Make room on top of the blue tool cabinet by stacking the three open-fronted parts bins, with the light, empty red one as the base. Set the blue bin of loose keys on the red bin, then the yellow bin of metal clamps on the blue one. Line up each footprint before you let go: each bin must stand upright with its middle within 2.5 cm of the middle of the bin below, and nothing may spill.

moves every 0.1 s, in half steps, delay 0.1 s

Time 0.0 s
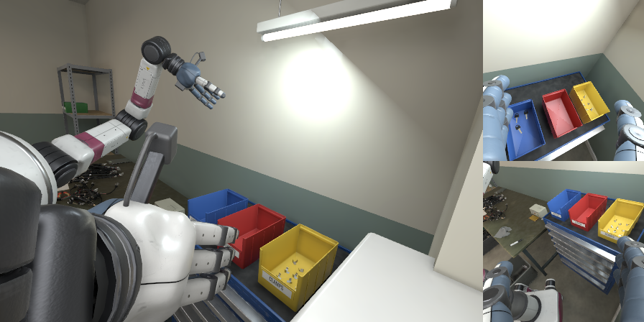C516 R479541304497549587599513496126t500425645i523574647m500574647r477574647e417500208 L477499449581556515529484406126t500576645i523426647m500426647r477426647e391530468

hold
Lt500502499i500498499m500498499r500498499
L500500500t500510494i500490495m500490495r500490495
Lt500519487i500480489m500480489r500480489
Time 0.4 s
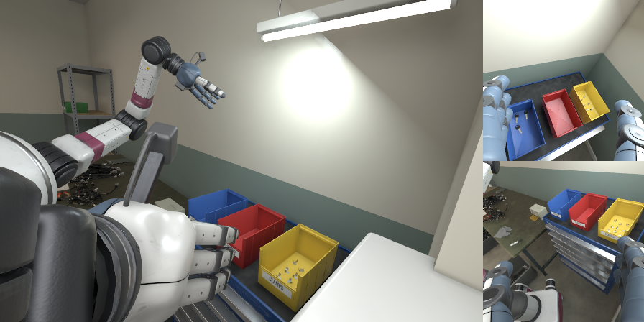C516 R479541304497549587599513496126t500425645i523574647m500574647r477574647e417500208 L477499449581556515529484406126t500578644i523423645m500423645r477423645e391530468

Lt500523482i500478486m500478486r500478486
Lt500519485i500481487m500481487r500481487
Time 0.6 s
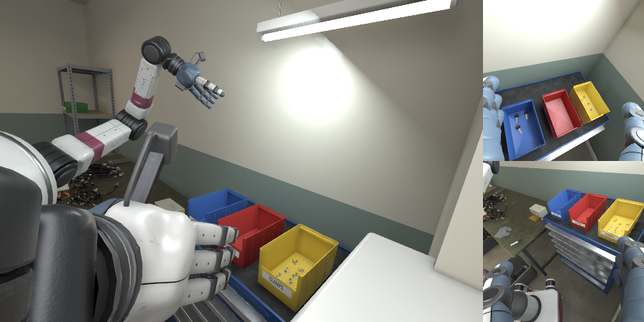C516 R479541304497549587599513496126t500425645i523574647m500574647r477574647e417500208 L477499449581556515529484406126t500590635i523409637m500409637r477409637e391530468

Li500489491m500489491r500489491
hold
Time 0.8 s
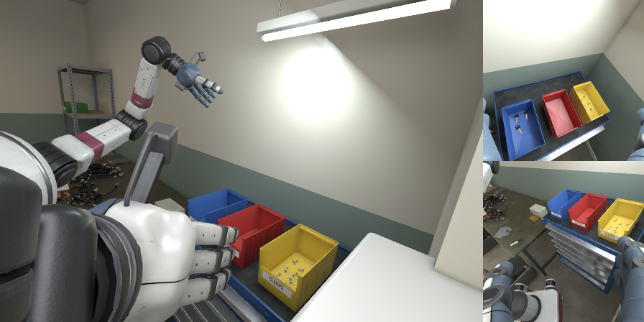C516 R479541304497549587599513496126t500425645i523574647m500574647r477574647e417500208 L477499449581556515529484406126t500600627i523399630m500399630r477399630e391530468

hold
L500504500t500499501i500500499m500500499r500500499
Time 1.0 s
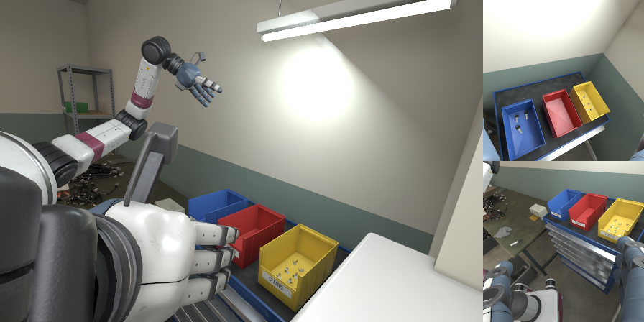C516 R479541304497549587599513496126t500425645i523574647m500574647r477574647e417500208 L477499449581556515529484406126t500602626i523398629m500398629r477398629e391530468

L502522507499498504500t500494505i500506504m500506504r500506504
L502546513497494509500i500506503m500506503r500506503
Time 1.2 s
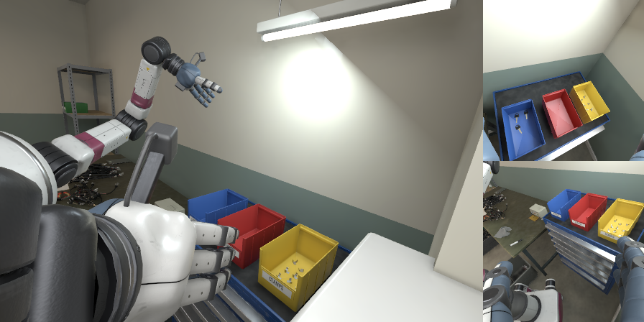C516 R479541304497549587599513496126t500425645i523574647m500574647r477574647e417500208 L477501449581557516529484406126t500600627i523401631m500401631r477401631e391531468

L503572522495490515500t500494505i500506503m500506503r500506503
L505594529496488520500t500497502i500501501m500501501r500501501
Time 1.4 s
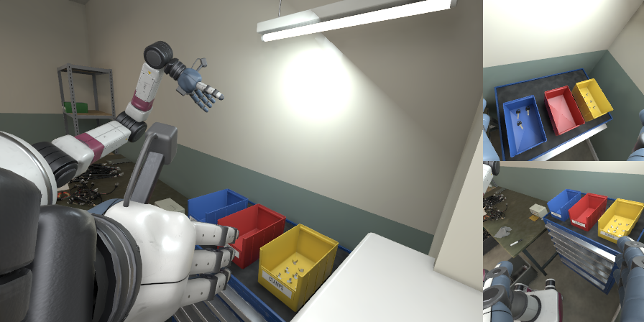C516 R479541304497549587599513496126t500425645i523574647m500574647r477574647e417500208 L477508451577561517534484407126t500597630i523406634m500406634r477406634e390534469

L508604534495486521500t500490507i500504503m500504503r500504503
L506606534493486521500t500498501i500502501m500502501r500502501
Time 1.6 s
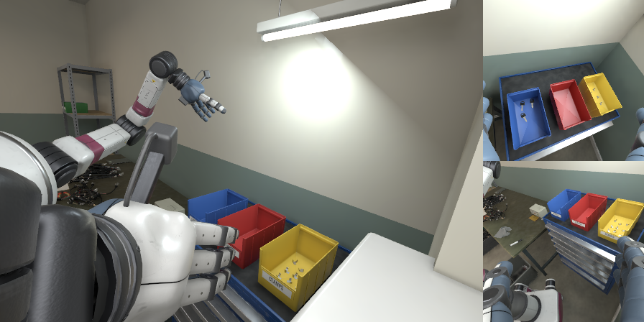C516 R479541304497549587599513496126t500425645i523574647m500574647r477574647e417500208 L478519455571567520539485409126t500594632i523406634m500406634r477406634e388538470

L506604532493486521500t500494504i500505503m500505503r500505503
L506604532495486521500t500490506i500507504m500507504r500507504
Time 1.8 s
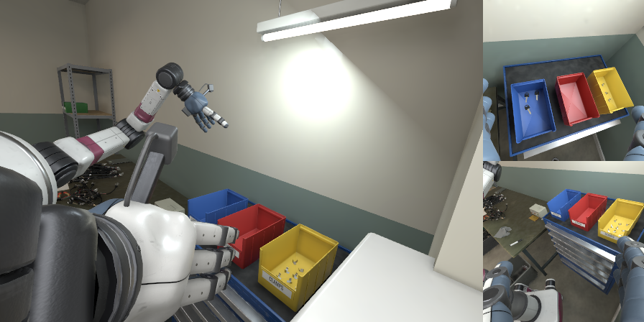C516 R479541304497549587599513496126t500425645i523574647m500574647r477574647e417500208 L478531459565573522545486412126t500592634i523409635m500409635r477409635e387542471

L506604532495486521500t500502499i500499499m500499499r500499499
L506604534495486521500
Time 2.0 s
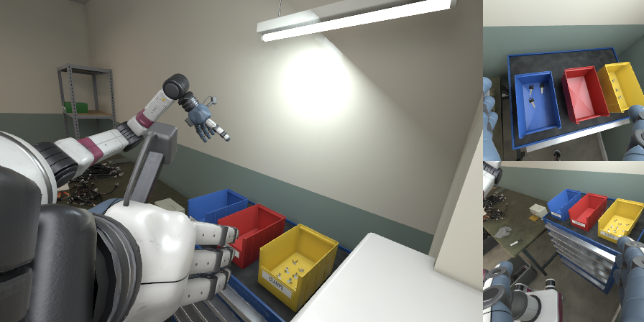C516 R479541304497549587599513496126t500425645i523574647m500574647r477574647e417500208 L479542462558578523551488415126t500587637i523412637m500412637r477412637e385544471

L506606534493486521500
L506606532493486521500
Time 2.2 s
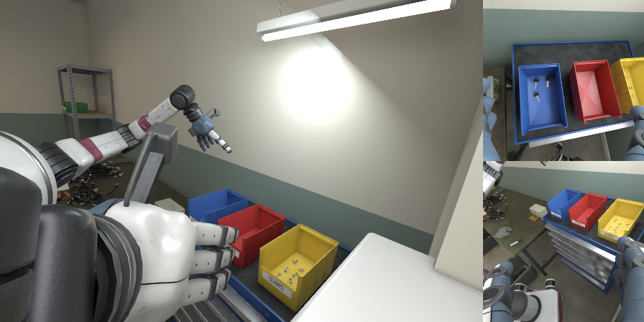C516 R479541304497549587599513496126t500425645i523574647m500574647r477574647e417500208 L479553466550583524556490418126t500592634i523409635m500409635r477409635e384546471

L506604532495486521500
L507604530495486521500
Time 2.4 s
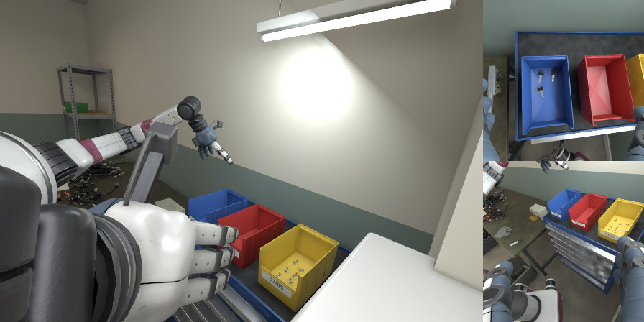C516 R479541304497549587599513496126t500425645i523574647m500574647r477574647e417500208 L480565469542587525561493421126t500593633i523408635m500408635r477408635e385547471

L507606530495486521500
L506606527494486519500
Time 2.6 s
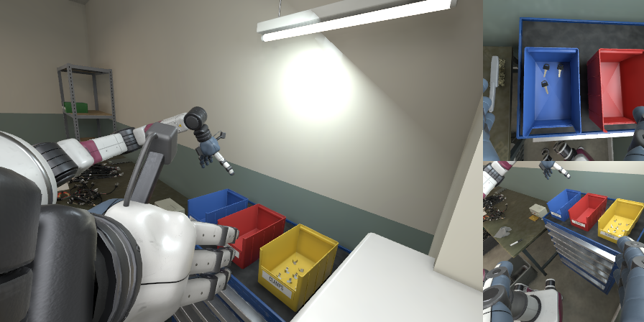C516 R479541304497549587599513496126t500425645i523574647m500574647r477574647e417500208 L480576472534591525565496424126t500593633i523408635m500408635r477408635e386547471

L504602525495490515500
L504596520497494509500
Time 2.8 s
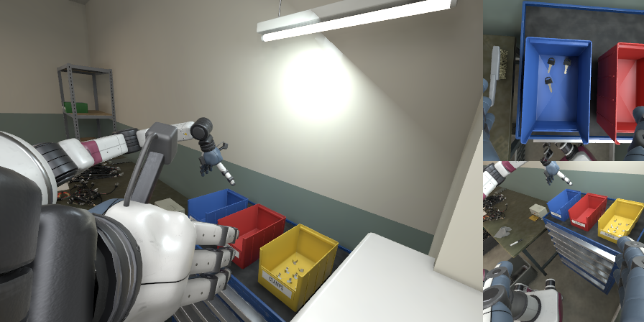C516 R480541304497549587599513496126t500425645i523574647m500574647r477574647e417500208 L481587475527593524568499427126t500593633i523408635m500408635r477408635e387548471

L502574513
L500546506
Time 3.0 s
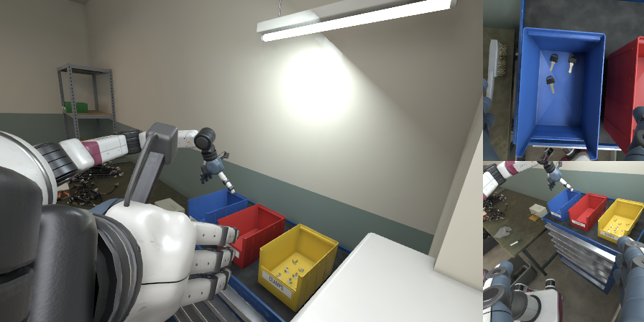C516 R480541304497549587599513496126t500425645i523574647m500574647r477574647e417500208 L481596477525594524569500428126t500593633i523408635m500408635r477408635e387548471

L499520502500500500500
hold
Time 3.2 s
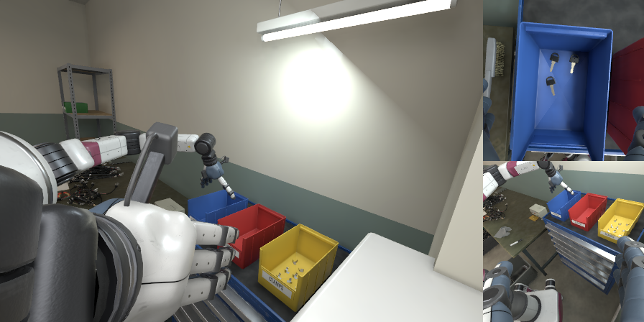C516 R479541304497549587599513496126t500425645i523574647m500574647r477574647e417500208 L481599477525594524569500428126t500593633i523408635m500408635r477408635e387549471

L501500498
hold
L500500500
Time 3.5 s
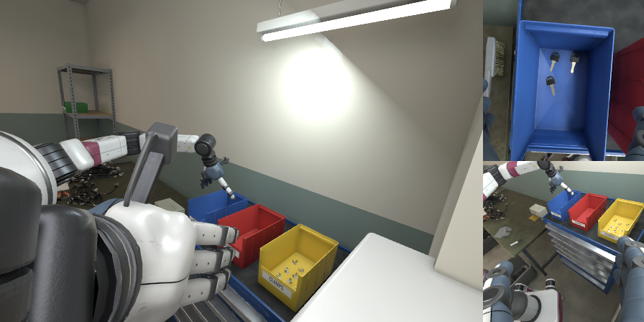C516 R480541304497549587599513496126t500425645i523574647m500574647r477574647e417500208 L481599477525594524569500428126t500593633i523408635m500408635r477408635e387549471

L500504500
L500514500
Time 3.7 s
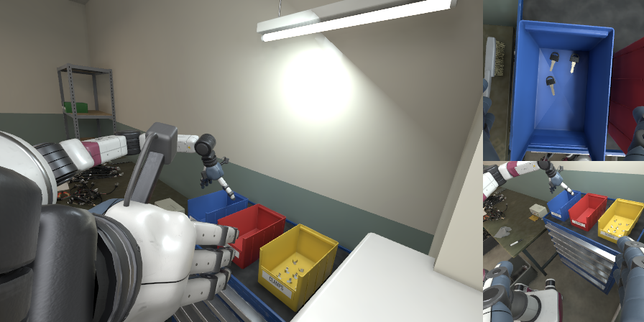C516 R479541304497549587599513496126t500425645i523574647m500574647r477574647e417500208 L481599477525594524569500428126t500593633i523408635m500408635r477408635e387549471

L500526500
L500536500
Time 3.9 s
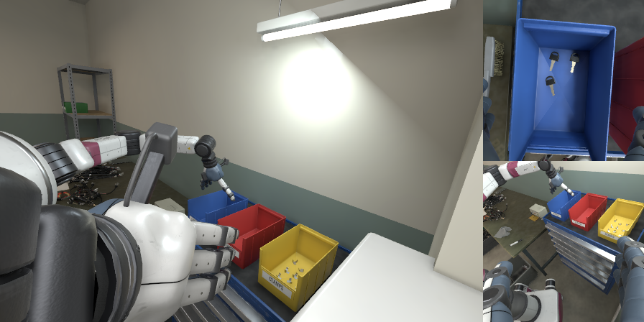C516 R479541304497549587599513496126t500425645i523574647m500574647r477574647e417500208 L481602477525594524569500428126t500593633i523408635m500408635r477408635e387549471

L500538500
L500536500
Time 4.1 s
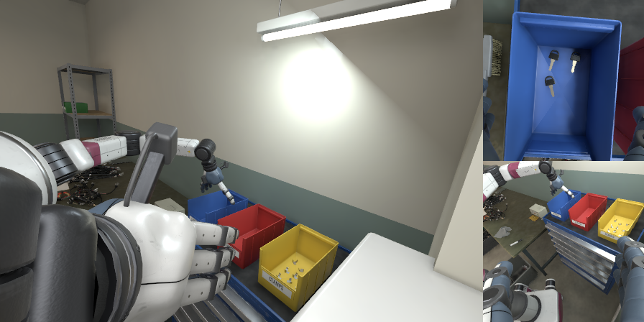C516 R479541304497549587599513496126t500425645i523574647m500574647r477574647e417500208 L481606477525594524569500428126t500593633i523408635m500408635r477408635e387549471

L500528500
L500520500
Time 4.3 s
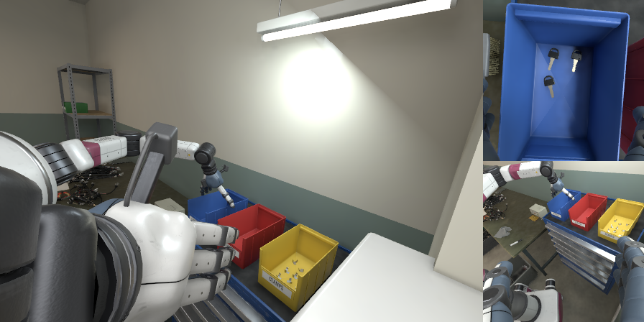C516 R479541304497549587599513496126t500425645i523574647m500574647r477574647e417500208 L481609477525594524569500428126t500593633i523408635m500408635r477408635e387550471

L500510500
L500504500
